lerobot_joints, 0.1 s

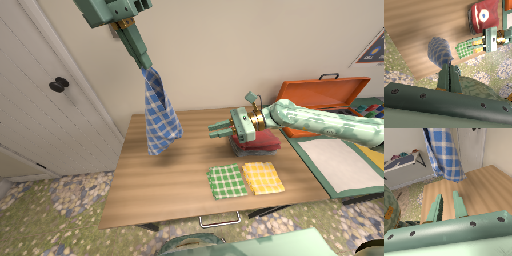R joints 74 68 -82 120 149 -38 -62, 424 -119 1017, 11 93 -34, 99 -12 -2, 22. L joints 113 21 -63 89 160 -137 -84, 449 50 1240, 2 -25 -97, -54 -82 20, 2. Torso joints 312. Base. Head -8 48. Camera 154 -11 1346, 66 -9 -74, -14 -99 0
{"right_j1.pos": 73.7, "right_j2.pos": 67.8, "right_j3.pos": -81.6, "right_j4.pos": 119.6, "right_j5.pos": 149.5, "right_j6.pos": -37.9, "right_j7.pos": -61.5, "right_grip.pos": 20, "left_j1.pos": 113.2, "left_j2.pos": 20.9, "left_j3.pos": -62.8, "left_j4.pos": 88.7, "left_j5.pos": 160.2, "left_j6.pos": -137.2, "left_j7.pos": -83.5, "left_grip.pos": 2, "t1.pos": 312.1, "forward.pos": 0.0, "left.pos": 0.0, "turn_left.pos": 0.0, "pan.pos": -7.9, "tilt.pos": 47.9}

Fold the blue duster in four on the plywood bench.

{"right_j1.pos": 73.7, "right_j2.pos": 67.8, "right_j3.pos": -81.6, "right_j4.pos": 119.6, "right_j5.pos": 149.5, "right_j6.pos": -37.9, "right_j7.pos": -61.5, "right_grip.pos": 21, "left_j1.pos": 113.2, "left_j2.pos": 20.9, "left_j3.pos": -62.8, "left_j4.pos": 88.7, "left_j5.pos": 160.2, "left_j6.pos": -137.2, "left_j7.pos": -83.5, "left_grip.pos": 0, "t1.pos": 312.1, "forward.pos": 0.0, "left.pos": 0.0, "turn_left.pos": 0.0, "pan.pos": -8.0, "tilt.pos": 48.0}
